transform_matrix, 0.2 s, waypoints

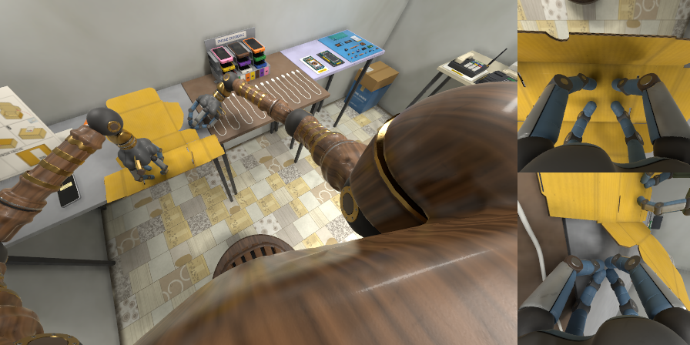R 813 -20 840, -10 83 -54, 66 46 59, 8, tips 0 -11 176, 16 0 179, 1 16 179, -10 3 176. L 633 208 840, 0 0 -100, -75 66 0, 50, tips 0 34 178, 33 1 178, 0 -35 178, -34 0 178. Base. Head -26 61. Camera 91 -30 1497, 44 -22 -87, -44 -90 0
right matrix: -0.743 0.662 -0.103 0.813 0.298 0.464 0.834 -0.020 0.600 0.589 -0.542 0.840; gripper: 0.008; thumb: 0.000 -0.011 0.176; index: 0.016 0.000 0.179; middle: 0.001 0.016 0.179; ring: -0.010 0.003 0.176
left matrix: -0.658 -0.753 -0.001 0.633 -0.753 0.658 0.002 0.208 -0.001 0.002 -1.000 0.840; gripper: 0.050; thumb: 0.000 0.034 0.178; index: 0.033 0.001 0.178; middle: 0.000 -0.035 0.178; ring: -0.034 0.000 0.178
base: 0.000 0.000 0.000
head: -0.460 1.062

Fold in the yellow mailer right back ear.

right matrix: -0.735 0.671 -0.100 0.800 0.229 0.384 0.894 -0.002 0.638 0.634 -0.436 0.835; gripper: 0.014; thumb: 0.000 -0.018 0.180; middle: 0.000 0.015 0.179; ring: -0.019 -0.002 0.180
left matrix: -0.664 -0.748 0.007 0.634 -0.748 0.664 0.001 0.208 -0.006 -0.005 -1.000 0.829; gripper: 0.048; thumb: 0.000 0.033 0.179; index: 0.036 0.001 0.179; ring: -0.036 0.001 0.179
